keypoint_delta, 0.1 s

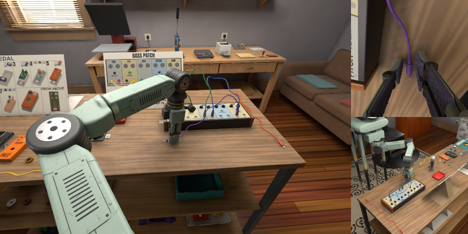R -13 461 502, -8 100 -3, 35 0 -94, 23. Base. Head -4 36. Camera 1336, 0 59 81, 100 0 0

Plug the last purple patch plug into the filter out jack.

R499505501504500496500500504 B500500500
